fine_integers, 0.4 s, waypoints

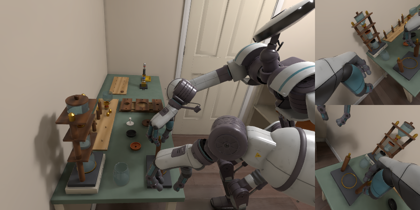R 646 173 119, 0 0 -100, 91 42 0, 13, tips 22 40 153, 34 74 155, 8 75 155. L 648 468 197, 0 0 -100, -97 25 0, 29, tips 22 -34 153, 34 -83 155, 9 -83 155. Base. Camera 745 845 679, -10 -87 -49, -99 7 8
64571,17293,11928,16911,26404,-5,1346,2186,4029,15307,3367,7364,15456,823,7466,15464,64816,46772,19668,-19252,24815,83,2895,2153,-3355,15320,3407,-8290,15460,906,-8291,15486,0,0,0

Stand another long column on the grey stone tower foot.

64569,17212,12234,16911,26409,-9,1807,2182,3749,15298,3370,7662,15449,821,7765,15449,69087,41814,17037,-19699,24484,62,5972,2140,-1695,15326,3407,-9934,15462,908,-9918,15486,8,3,0
